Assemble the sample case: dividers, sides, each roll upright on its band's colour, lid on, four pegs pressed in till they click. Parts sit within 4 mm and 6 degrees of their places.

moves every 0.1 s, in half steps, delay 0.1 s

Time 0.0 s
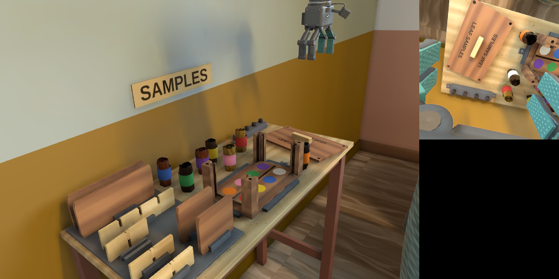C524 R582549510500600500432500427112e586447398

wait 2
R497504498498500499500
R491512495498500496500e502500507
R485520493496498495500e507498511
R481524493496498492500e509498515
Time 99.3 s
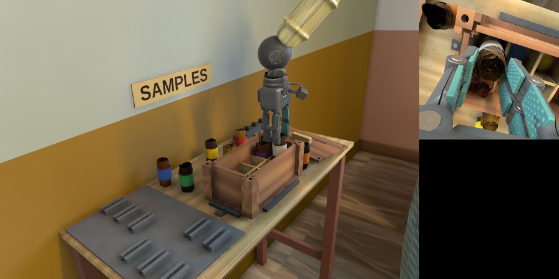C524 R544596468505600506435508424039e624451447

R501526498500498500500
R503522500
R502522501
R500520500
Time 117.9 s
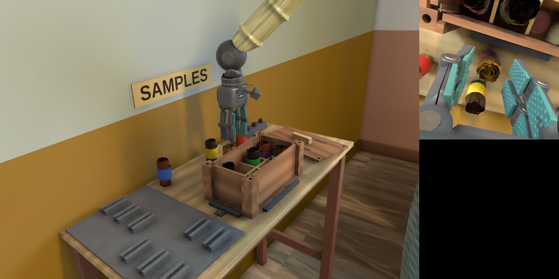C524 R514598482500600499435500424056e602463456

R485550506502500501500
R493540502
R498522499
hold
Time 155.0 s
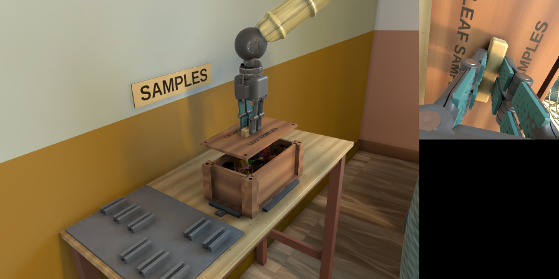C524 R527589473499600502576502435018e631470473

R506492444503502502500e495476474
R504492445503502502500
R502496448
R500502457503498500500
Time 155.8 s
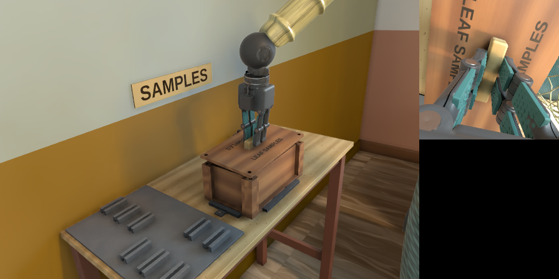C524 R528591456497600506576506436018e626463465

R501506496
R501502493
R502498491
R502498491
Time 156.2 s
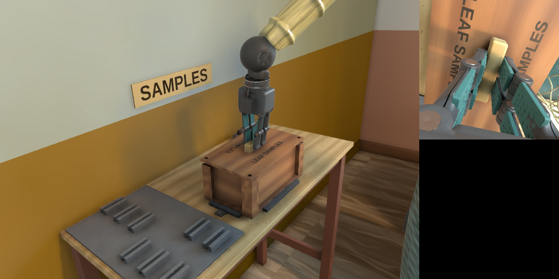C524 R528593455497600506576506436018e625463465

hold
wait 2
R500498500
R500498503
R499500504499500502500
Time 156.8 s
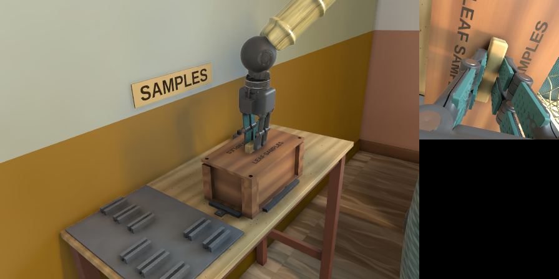C524 R528593455497600506576506436018e625463465

R500502503498500503500
R503502500
R504500498499500502500
R501500498498500499500
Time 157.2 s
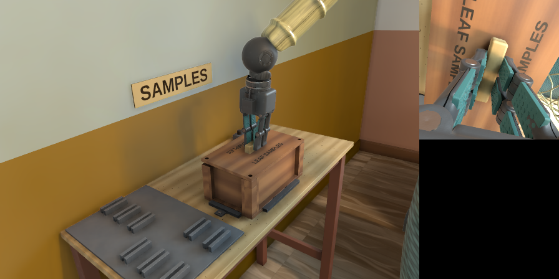C524 R528593455496600504576506436018e627464466

hold
R498502499497500498500
R498504499497500498500
R497504500498500496500
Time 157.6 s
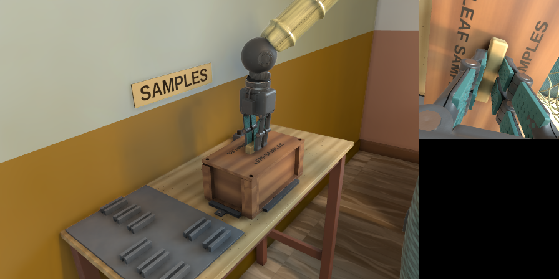C524 R528594455498600502576503435018e626465468

R499504502498500496500
hold
R500502500500500500500
hold
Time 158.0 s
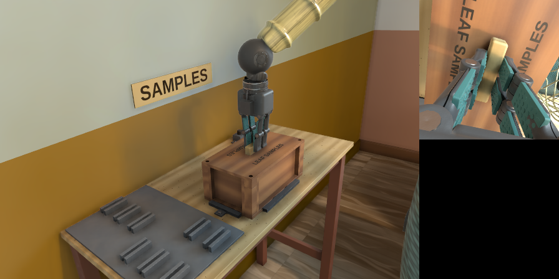C524 R528595456500600500576500435018e625466469

hold
R500498500
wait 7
R500500500500500500518
hold
hold
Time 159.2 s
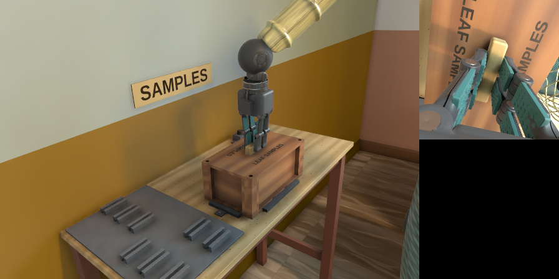C524 R528594456500600501576500435023e625466468

hold
R500494497
R498476499
R498460506500504500500
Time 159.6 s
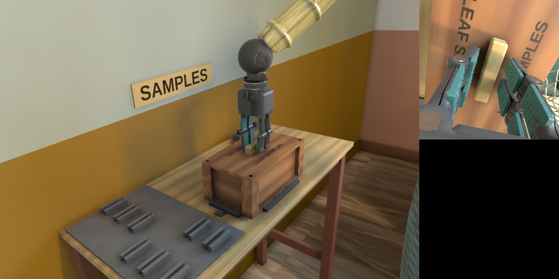C524 R528594455500600500576500435036e626466468

R497462533500516500500
R496474560500530500500
R494492579500536500500
R495506585500538500500e499514514
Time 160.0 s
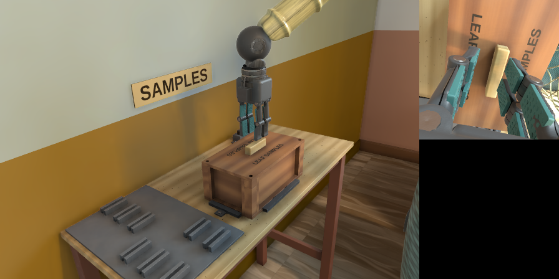C524 R527587462500600500568500427036e629465467

R495516588500536500500
R497518589500536500500
R497518586501538498500
R497516586503538500500
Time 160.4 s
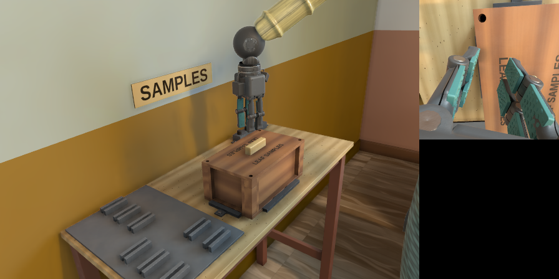C524 R527590483500600499543499410036e627469472

R497516586502536501500
R497518586500536500500
R495518588500538500500e480522520
R494518586503538500500e480524520
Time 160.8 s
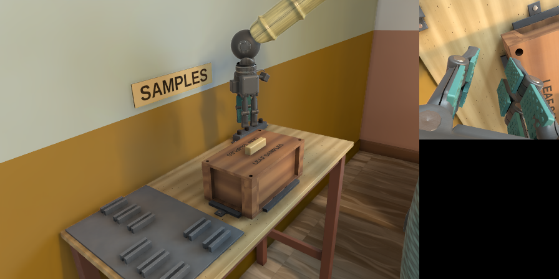C524 R526593500500600499520499402036e624472474

R497518586503536500500e478524518
R499518586500536500500
R497518586500536500500
R495522585503538500500
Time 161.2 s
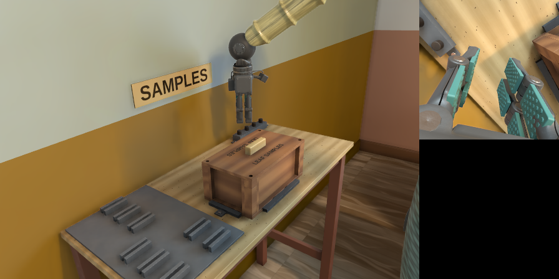C524 R525597519500600499492499400036e620477479

R495530582503538500500
R496536573502536501500
R498542552502530501500
R498540529502522501500
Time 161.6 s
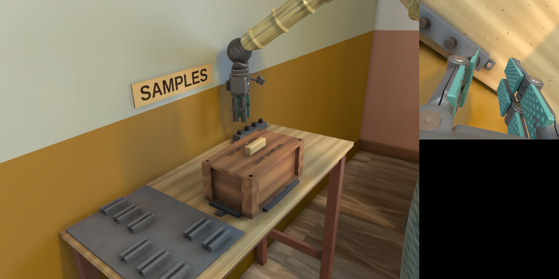C524 R524604538500600499462499407036e611486484

R498522509
R500506500
hold
hold
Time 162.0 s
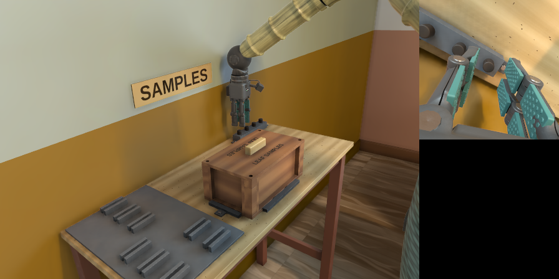C524 R524609540500600499456499410036e610488484

R493520502501500498494
R489538504e483526512
R490548503
R496544502
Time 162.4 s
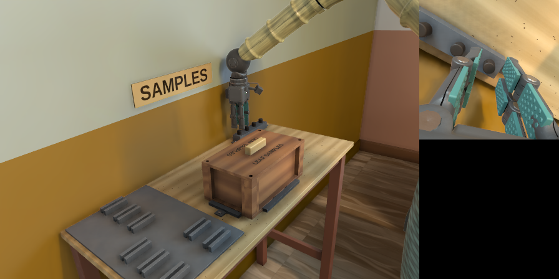C524 R523613540501600500456500410030e608490485

R498524499
hold
hold
hold
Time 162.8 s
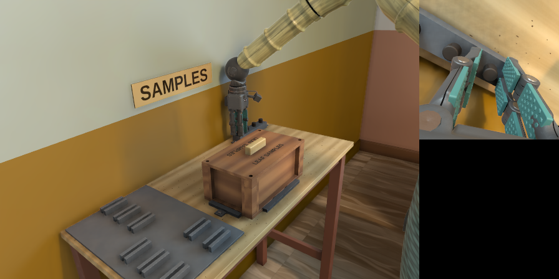C524 R522619541501600500456500410030e606494487

hold
hold
R501500498500500500477
hold
hold
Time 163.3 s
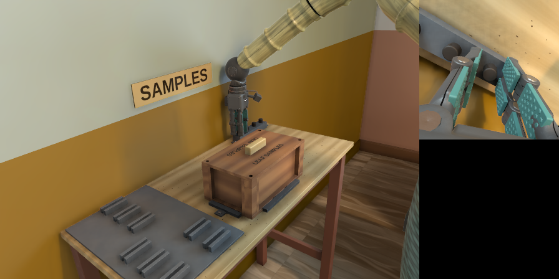C524 R522619541501600500456500410020e606494487

hold
hold
R498498499
R498488499
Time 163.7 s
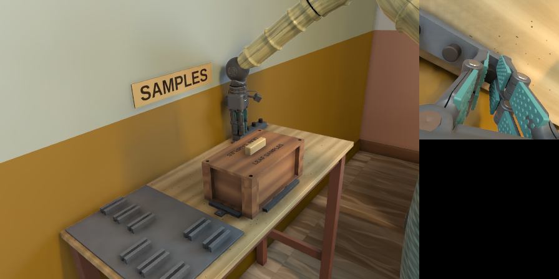C524 R522619541501600500456500410013e606494487

R497468500
R506448489
R513440470
R527440445
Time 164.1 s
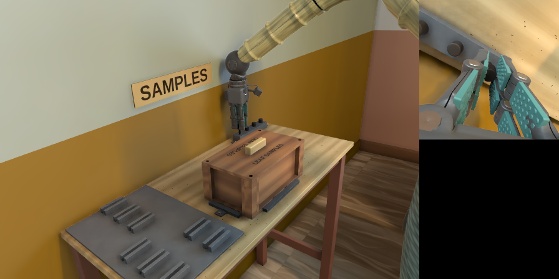C524 R523612539500600500456500410013e607490485

R538448425
R543456412e551436461
R545464409e552440459
R547466407e550444455
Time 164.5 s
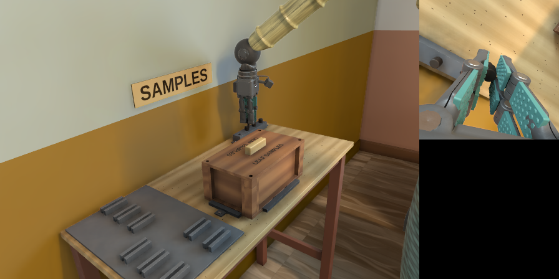C524 R531601523500600501456501410013e617476477

R545466406
R545466406
R547466407
R547466407
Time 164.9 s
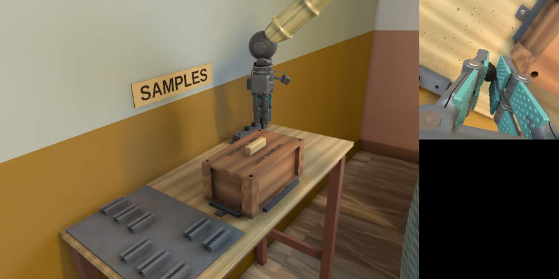C524 R541594503500600501456501410013e627464466

R547466407497500500500e554456450
R544468407e554462453
R545472409e549464450
R540482419e537472455
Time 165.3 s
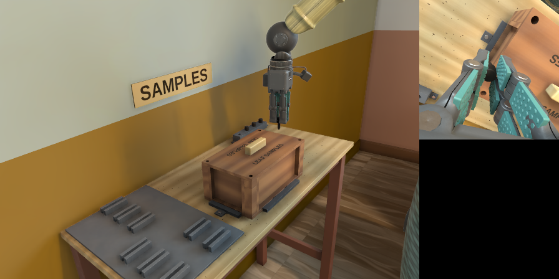C524 R551587484499600500456500410013e638454454

R529498439e520482470
R514506465e507492488
R505506486
hold
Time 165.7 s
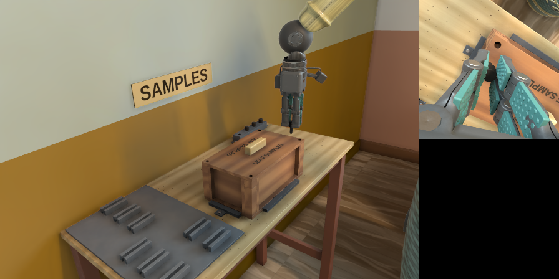C524 R556587473500600500456500410013e643449447

hold
hold
R510502490
R522502482
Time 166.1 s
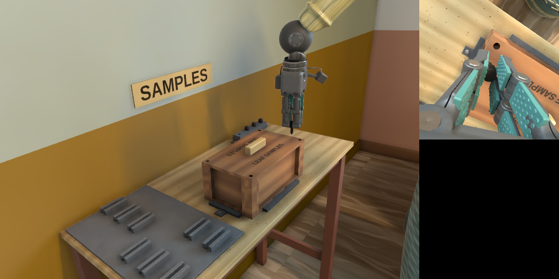C524 R557587472500600499456500410013e644449447

R525506481
R518510486
R509514495
R502514497
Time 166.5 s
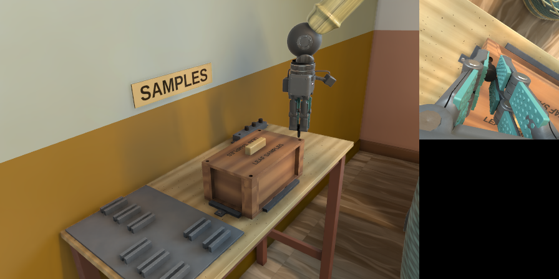C524 R561589469500600500456500410013e645448445

R501514498
R500512500
R498508499
hold
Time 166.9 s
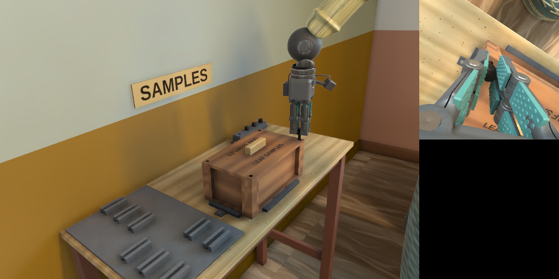C524 R562591469500600500456500410013e643448446

hold
hold
hold
hold
R500508500
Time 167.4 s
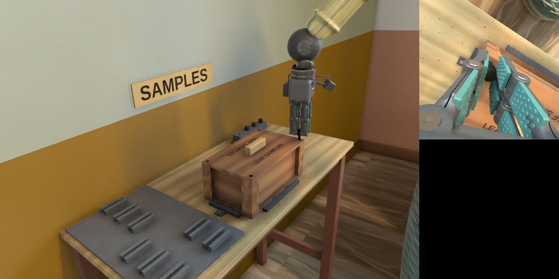C524 R561592469500600500456500410013e643449446

R500516500
R500520500
R500524500
R500524500
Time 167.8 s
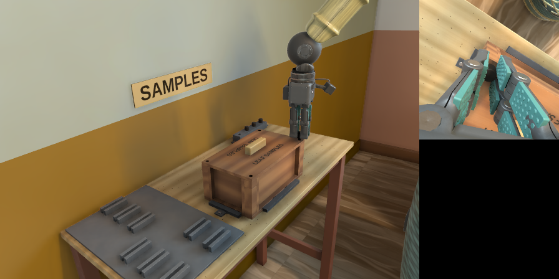C524 R562594469500600500456500410013e641449447

R500528500
hold
R500518500
hold
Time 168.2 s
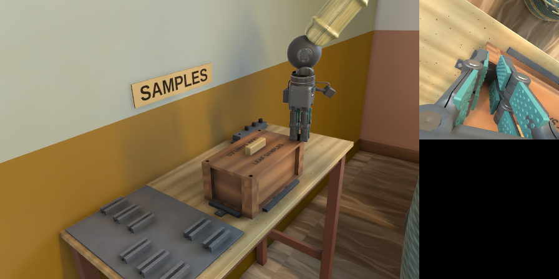C524 R562596469500600500456500410013e639449447

hold
R500508500
R500504500e504504505
R500500500e505504506
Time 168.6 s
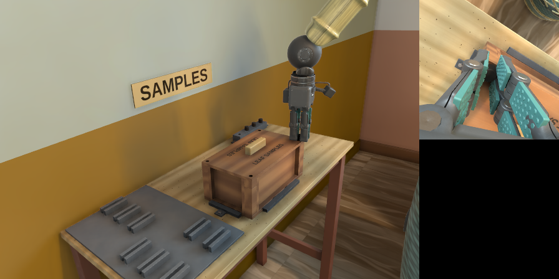C524 R562596469500600500456500410013e640449447

R500498500
hold
hold
R500498500500500500519
hold
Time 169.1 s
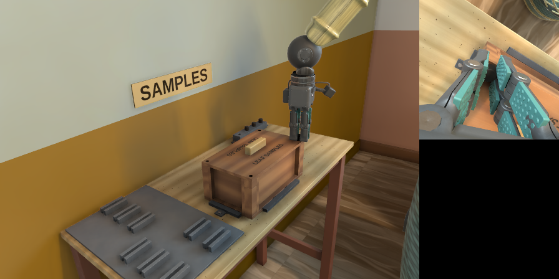C524 R562596469500600500456500410014e640450448

hold
hold
R499488502
R498468503
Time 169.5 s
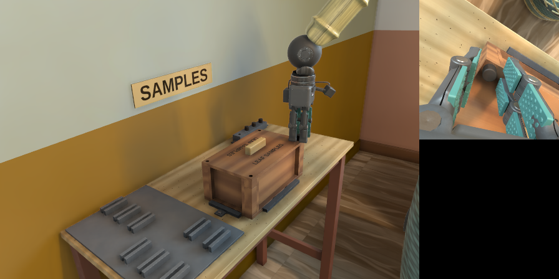C524 R562596469500600500456500410033e640449447

R490464523
R478480558
R466502590e485532549
R463518600e473540560
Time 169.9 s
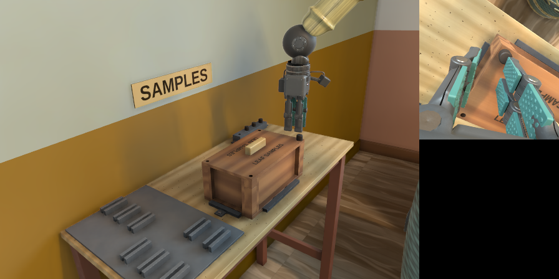C524 R558590478500600500456500410033e643450449

R464524601e468542561
R464524599e463544560
R461528599e463546557
R463530600e461548553
